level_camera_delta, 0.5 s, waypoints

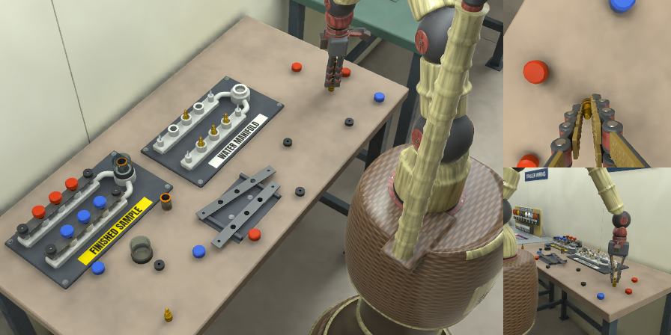R 234 1371 1536, 0 100 0, 4 0 -100, 10. Base. Camera 2297, 0 76 66, 100 0 0

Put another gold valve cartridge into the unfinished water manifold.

R439456481500496500490
